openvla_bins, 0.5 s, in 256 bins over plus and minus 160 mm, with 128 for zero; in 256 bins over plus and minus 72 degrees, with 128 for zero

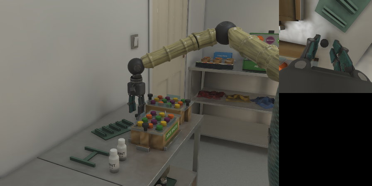R -15 87 1446, 1 96 29, -85 -15 51, 42. Base. Camera 1399, -1 -95 -30

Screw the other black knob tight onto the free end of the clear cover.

130 148 135 128 128 128 95 128 128 128
